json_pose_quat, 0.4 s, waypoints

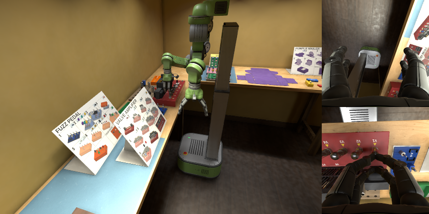R 295 188 132, 0 0 -100, 1 100 0, 0, tips 19 -6 147, 18 7 146, -18 5 147, -18 -8 147. L 44 573 204, 0 0 -100, 99 12 0, 126, tips 18 74 147, 18 -74 147, -18 -74 147, -18 74 147. Base. Camera -44 1382 722, 28 -81 -51, -95 -30 -4
{"right": {"position": [0.295, 0.188, 0.132], "rotation": [0.001, -0.003, -1.000, -0.002], "gripper": 0.000, "thumb": [0.019, -0.006, 0.147], "index": [0.018, 0.007, 0.146], "middle": [-0.018, 0.005, 0.147], "ring": [-0.018, -0.008, 0.147]}, "left": {"position": [0.044, 0.573, 0.204], "rotation": [0.000, 0.665, 0.747, 0.001], "gripper": 0.126, "thumb": [0.018, 0.074, 0.147], "index": [0.018, -0.074, 0.147], "middle": [-0.018, -0.074, 0.147], "ring": [-0.018, 0.074, 0.147]}, "base": [0.000, 0.000, 0.000]}

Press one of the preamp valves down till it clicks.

{"right": {"position": [0.294, 0.186, 0.112], "rotation": [0.002, -0.003, -1.000, 0.000], "thumb": [0.019, 0.003, 0.144], "index": [0.018, -0.002, 0.143], "middle": [-0.018, -0.005, 0.143], "ring": [-0.018, 0.001, 0.143]}, "left": {"position": [0.043, 0.573, 0.204]}}
